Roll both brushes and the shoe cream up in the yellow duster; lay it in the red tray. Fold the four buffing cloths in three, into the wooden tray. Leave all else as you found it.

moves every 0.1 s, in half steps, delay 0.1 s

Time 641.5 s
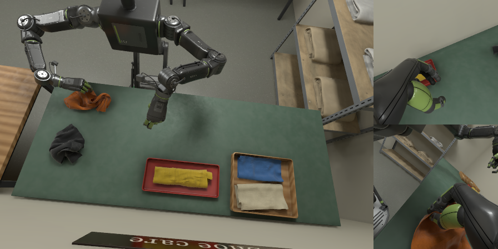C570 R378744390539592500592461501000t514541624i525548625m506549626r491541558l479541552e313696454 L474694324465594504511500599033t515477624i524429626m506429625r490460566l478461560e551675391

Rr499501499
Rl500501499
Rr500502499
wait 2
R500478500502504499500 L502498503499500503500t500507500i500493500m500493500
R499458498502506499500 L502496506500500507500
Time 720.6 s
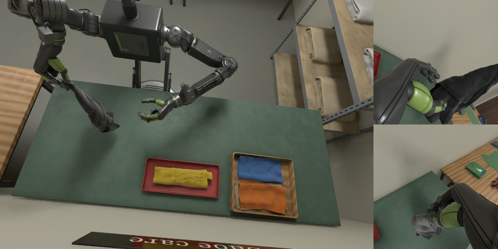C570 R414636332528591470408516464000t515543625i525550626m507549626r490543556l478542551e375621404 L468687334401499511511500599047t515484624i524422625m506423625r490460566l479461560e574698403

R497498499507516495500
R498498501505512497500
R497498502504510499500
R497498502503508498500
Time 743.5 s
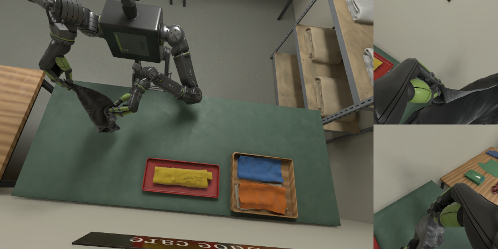C570 R415637333521588457410500455000t514543624i524549625m507549627r490543556l478542551e374615416 L439679328408520468467501594000t514456624i524451625m506450626r490457556l478458551e531721372

R502498506495472506500 L518490505502518492500
R502500506496472508500 L519488504502518492500
R503500505496472508500 L521490502502518492500
R505498507495470506500 L522488504502518492500
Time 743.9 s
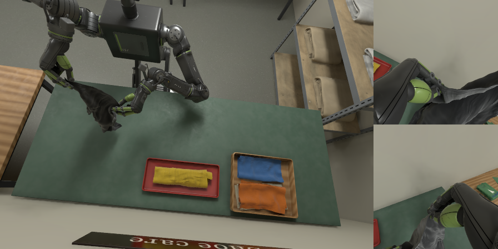C570 R416638333525587459423493437000t514543624i524549625m507549627r490543556l478542551e367616417 L443677328406527481480501598000t514456624i524451625m506450626r490457556l478458551e539716374

R505498507493470507500 L522488504503518493500
R505500507494472509500 L522488504503516493500
R503500505496472508500 L522486504500516490500
R503500505495470506500 L525482505496514488500
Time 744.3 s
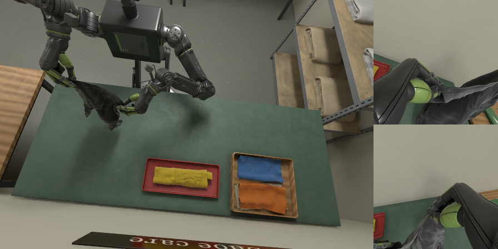C570 R418638334529587461439485422000t514543624i524549625m507550627r490543556l478542551e360619418 L449675329406533493493500600000t514456624i524451625m506450626r490457556l478458551e546711376

R505498507491470504500e469514507 L526478506494512485500
R506500508490472502500 L529474507491510480500
R507500510491472501500 L533470509486508476500
R507500507491470501500 L536466507483506475500
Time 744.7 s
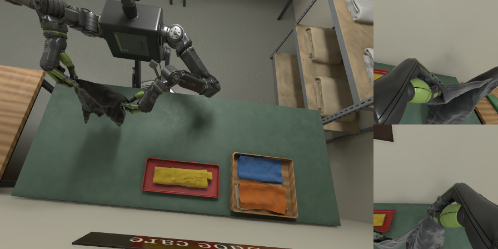C570 R419638335535586462458478412000t514543624i524548625m507550627r490543556l478542551e353623419 L456670330411546498501508600000t514456624i524451625m506450626r490457556l478458551e551703376

R506500505488470501500t507539477 L536460507485506474500
R506500505488472501500 L535458505486506476500
R506500508490472500500 L532458507486506476500
R505500507493476500500 L529458507486502476500
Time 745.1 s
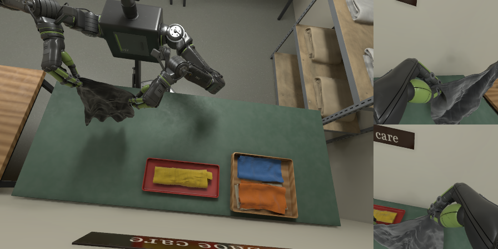C570 R421638336543583464478471407000t513543624i524548625m507550627r490543556l478542551e346629419 L464663331421561496509518598000t514456624i524451625m506450626r490457556l478458551e554693376

R503498505496482501500 L525456505486498473500
R503498505496488501500 L521458505488494472500
R505498507497494499500 L518458505489492474500
R506498505499496498500 L518456505487492475500
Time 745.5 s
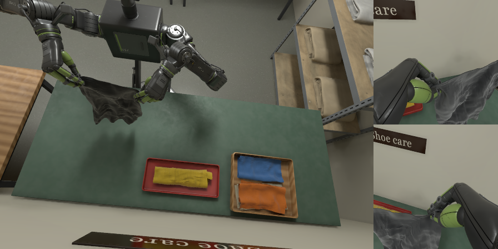C570 R422638337546582465487468406000t513543624i524548625m507550627r490543556l478542551e343631418 L470654331435575487510525596000t514456624i524451625m506450626r490457556l478458551e552682374

R505498504500494500500e501498502 L516456506486492473500
R502498503500494500500e499498503 L513458505489492474500
R501496504498496501500e497502499 L509462506491494477500
R499498503498496501500 L507468503492494481500
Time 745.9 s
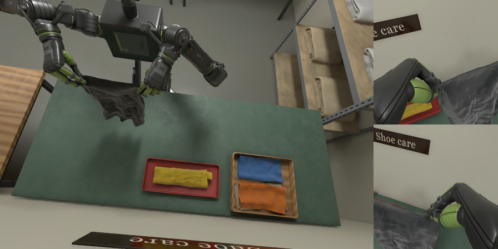C570 R423638338547582467491467406000t513543624i524548625m507550627r490543556l478542551e343631418 L474645332452585478510531595000t514455624i524451625m506450626r490457556l478458551e548671373

L506470501491494484500
R501498502499498498500 L504476502494496487500
L503480505496496491500
R501498504500498500500 L501488504
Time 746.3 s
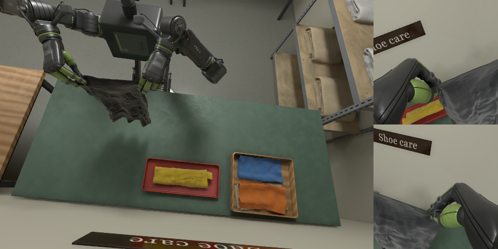C570 R424638337548582467492467406000t513543624i524548625m507550627r490543556l478542551e343632418 L475641331461588472510534594000t514455624i524451625m506450626r490457556l478458551e546664372

L499494503499500498500
L501498502
hold
hold
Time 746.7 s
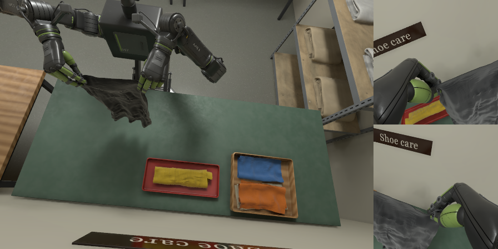C570 R424638338548582468493467406000t513543624i524548625m507550627r490543556l478542551e343632418 L475640331462588472510534593000t514455624i524451625m506450626r490457556l478458551e545664372

hold
hold
R501498502
hold
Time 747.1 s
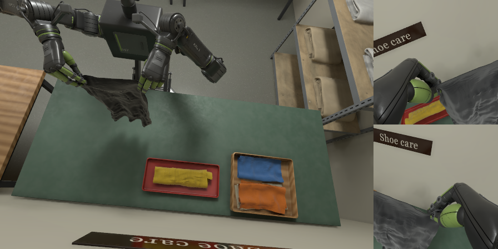C570 R424638337548582468493467406000t513543624i524548625m507550627r490543556l478542551e343632418 L475640331462588472510534593000t514455624i524451625m506450626r490457556l478458551e545664372

hold
hold
hold
hold
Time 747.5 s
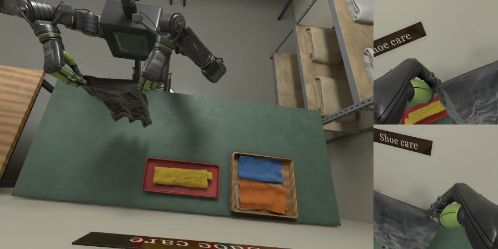C570 R424638337548582468493467406000t513543624i524548625m507550627r490543556l478542551e343632418 L475640331462588472510534593000t514455624i524451625m506450626r490457556l478458551e545664372

hold
hold
hold
hold
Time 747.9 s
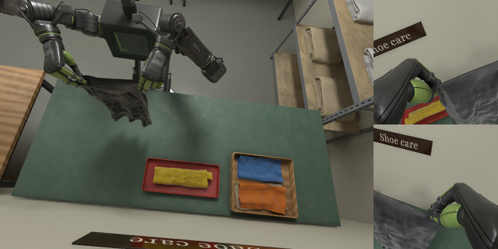C570 R424638337548582468493467406000t513543624i524548625m507550627r490543556l478542551e343632418 L475640331462588472510534593000t514455624i524451625m506450626r490457556l478458551e545664372

hold
hold
hold
hold
hold
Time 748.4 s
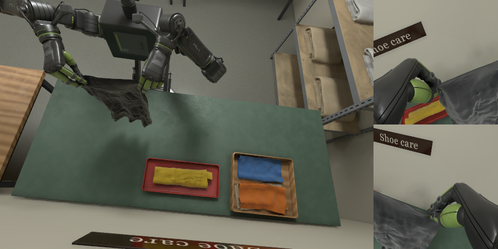C570 R424638337548582468493467406000t513543624i524548625m507550627r490543556l478542551e343632418 L475640331462588472510534593000t514455624i524451625m506450626r490457556l478458551e545664372

hold
hold
hold
B500502500
B500506500
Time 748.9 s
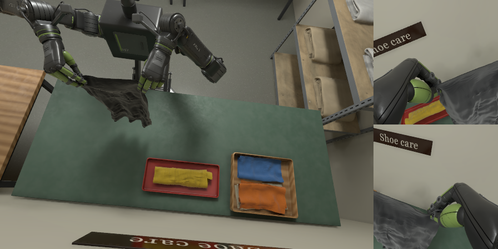C570 R424638337548582468493467406000t513543624i524548625m507550627r490543556l478542551e343632418 L475640331462588472510534593000t514455624i524451625m506450626r490457556l478458551e546664372

B500511500
B501516500
B501522500
B501527500
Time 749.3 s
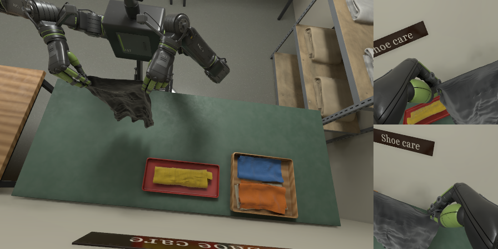C570 R430638336548582468493467406000t513543624i524548625m507550627r490543556l478542551e350632416 L481640330462588472510534593000t514455624i524451625m506450626r490457556l478458551e552664371

B501532500
B501537500
B501541500
B501545500
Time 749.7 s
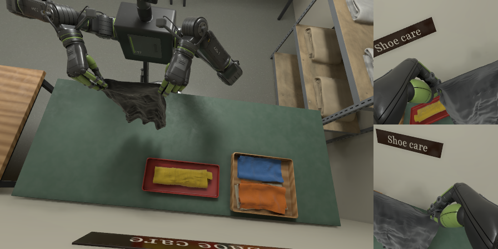C570 R446638334548582468493467406000t513543624i524548625m507550627r490543556l478542551e365632414 L497640328462588472510534593000t514455624i524451625m506450626r490457556l478458551e568664369

B501549501
B501552501
B502556500
B502559500
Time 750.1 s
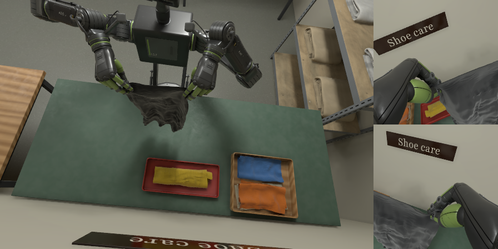C570 R469638331548582468493467406000t513543624i524548625m507550627r490543556l478542551e388632411 L520640325462588472510534593000t514455624i524451625m506450626r490457556l478458551e591664366

B502561500
B502562500
B502563500
B501565500
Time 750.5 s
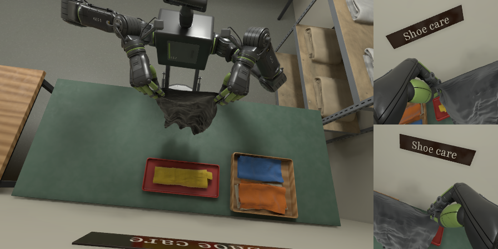C570 R497638327548582468493467406000t513543624i524548625m507550627r490543556l478542551e416632407 L548640321462588472510534593000t514455624i524451625m506450626r490457556l478458551e619664362

B501565500
B502565501
B502566501
B502565500
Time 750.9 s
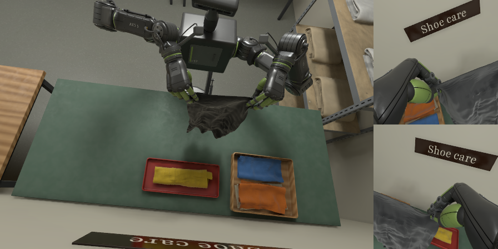C570 R526638323548582468493467406000t513543624i524548625m507550627r490543556l478542551e445632403 L578640317462588472510534593000t514455624i524451625m506450626r490457556l478458551e648664358

B502564500
B502562500
B502559500
B502557500
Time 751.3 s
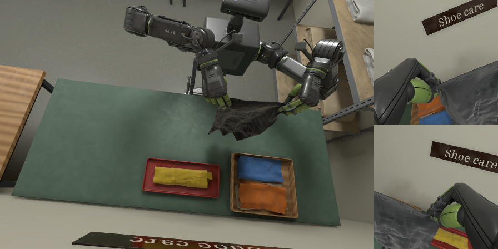C570 R554638319548582468493467406000t513543624i524548625m507550627r490543556l478542551e472632399 L605640313462588472510534593000t514455624i524451625m506450626r490457556l478458551e675664354

B501555500
B501551500
B501547500
B501543501
